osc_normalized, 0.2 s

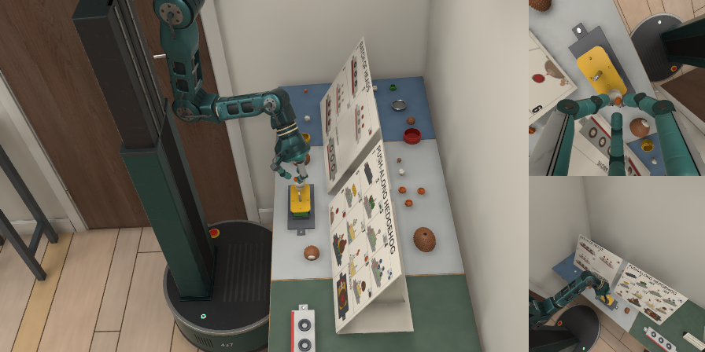R 322 -112 103, 0 0 -100, -51 86 0, 26, tips 0 -22 153, 18 10 153, -18 11 153. Base. Camera 450 -1311 1417, -12 67 -73, 99 5 -12

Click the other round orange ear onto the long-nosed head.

[0.179, -0.013, 0.030, -0.045, -0.078, 0.056, 0.63, 0.000, 0.000, 0.000, 0.000, 0.000, 0.000, 0.000, 0.000, 0.000, 0.000, 0.000, 0.000]
